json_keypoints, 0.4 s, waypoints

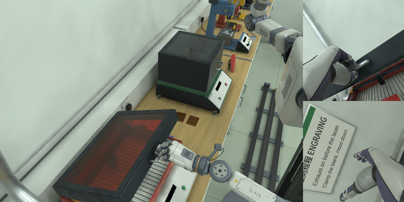R 435 -398 814, 90 41 16, 44 -87 -20, 96, tips 15 -12 123, 21 106 124, 4 106 125, -13 107 122, -28 104 102. L 566 340 321, 77 -17 -62, -61 12 -79, 0, tips 15 -43 123, 22 -52 124, 5 -49 124, -10 -43 56, -22 -42 51. Base. Camera 453 956 1078, 18 -75 -63, -97 -23 0
{"right": {"points": [327.1, -448.2, 794.7, 409.0, -347.7, 825.7, 460.1, -449.2, 802.4], "thumb": [14.9, -12.0, 123.1], "index": [21.1, 105.6, 124.2], "middle": [3.9, 106.3, 125.3], "ring": [-12.6, 106.7, 121.6], "little": [-28.1, 104.4, 102.2]}, "left": {"points": [474.2, 359.7, 394.7, 560.4, 341.1, 312.7, 572.5, 338.6, 328.4], "thumb": [14.6, -43.0, 122.6], "index": [22.4, -52.4, 124.0], "middle": [5.2, -49.3, 123.7], "ring": [-10.4, -42.7, 55.9], "little": [-21.8, -41.7, 50.9]}, "base": [0.0, 0.0, 0.000]}

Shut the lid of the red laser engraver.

{"right": {"points": [324.3, -449.6, 794.5, 406.3, -349.2, 825.7, 457.4, -450.7, 802.5]}, "left": {"points": [437.3, 364.9, 300.2, 525.5, 346.0, 220.4, 537.2, 343.7, 236.4], "thumb": [16.1, -59.1, 115.5], "index": [21.6, -45.9, 121.0], "middle": [5.1, -42.1, 119.7], "ring": [-10.6, -42.5, 55.9], "little": [-21.2, -41.0, 51.1]}, "base": [0.0, 0.1, 0.000]}
